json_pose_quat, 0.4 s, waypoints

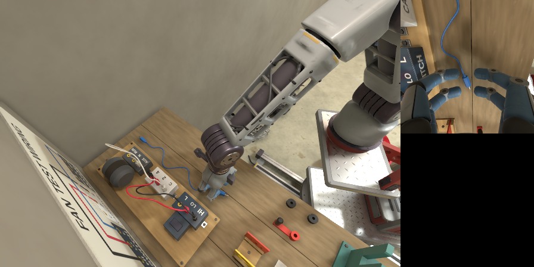R 746 312 38, 3 -2 -100, -48 -88 0, 23, tips 19 -20 131, 18 19 130, -18 20 131, -18 -19 131. Base. Camera 711 554 655, 18 -57 -80, -97 -24 -5
{"arm": {"position": [0.746, 0.312, 0.038], "rotation": [0.006, 0.969, -0.246, 0.017], "gripper": 0.023, "thumb": [0.019, -0.020, 0.131], "index": [0.018, 0.019, 0.130], "middle": [-0.018, 0.020, 0.131], "ring": [-0.018, -0.019, 0.131]}, "base": [0.000, 0.000, 0.000]}

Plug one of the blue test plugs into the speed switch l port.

{"arm": {"position": [0.750, 0.319, 0.017], "rotation": [0.005, 0.993, -0.121, 0.018], "thumb": [0.019, -0.019, 0.131], "middle": [-0.018, 0.019, 0.131]}}
